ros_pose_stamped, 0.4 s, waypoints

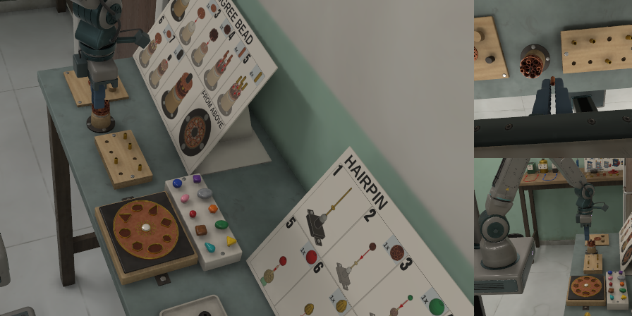R 424 189 100, 0 0 -100, -3 -100 0, 6. Base. Camera 105 -792 984, 41 59 -70, 88 -45 15
pose: {position: {x: 0.4239, y: 0.1893, z: 0.0996}, orientation: {x: 1.000, y: -0.017, z: -0.001, w: 0.001}}
gripper: {position: 0.0059}
base: {forward: 0.0000, left: 0.0000, turn_left: 0.000}

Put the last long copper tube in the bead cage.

pose: {position: {x: 0.4252, y: 0.2246, z: 0.0918}, orientation: {x: 1.000, y: -0.017, z: 0.000, w: -0.002}}
gripper: {position: 0.0069}
